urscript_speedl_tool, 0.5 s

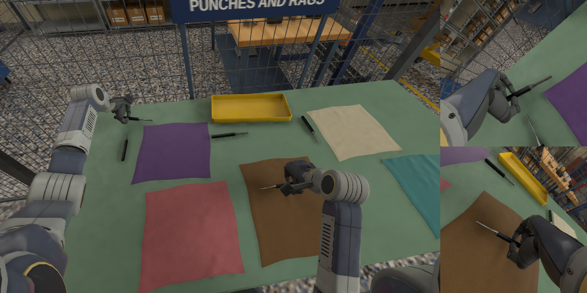R 225 580 292, 0 100 0, -13 0 99, 1, tips 18 35 107, 18 57 108, 6 44 64, -10 42 57, -22 42 52. L -383 575 590, 0 100 0, 6 0 -100, 2, tips 17 -34 107, 18 -57 108, 6 -44 64, -10 -42 57, -22 -41 52. Base. Head 0 52. Camera 1454, 0 79 61, 100 0 0

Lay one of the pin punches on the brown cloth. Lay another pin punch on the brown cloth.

speedl(in_tool([0.000, 0.000, 0.038, 0.00, 0.00, 0.00]), a=5) # right
rq_move(255) # right
set_thumb([0.000, 0.000, 0.000]) # right
set_index([0.000, 0.000, 0.000]) # right
set_middle([0.000, 0.000, 0.000]) # right
set_ring([0.000, 0.000, 0.000]) # right
set_little([0.000, 0.000, 0.000]) # right
speedl(in_tool([0.000, 0.000, 0.000, 0.00, 0.00, 0.00]), a=5) # left
rq_move(255) # left
set_thumb([0.000, 0.000, 0.000]) # left
set_index([0.000, 0.000, 0.000]) # left
set_middle([0.000, 0.000, 0.000]) # left
set_ring([0.000, 0.000, 0.000]) # left
set_little([0.000, 0.000, 0.000]) # left
set_base([0.000, 0.000, 0.000])
set_head([0.00, 0.00])
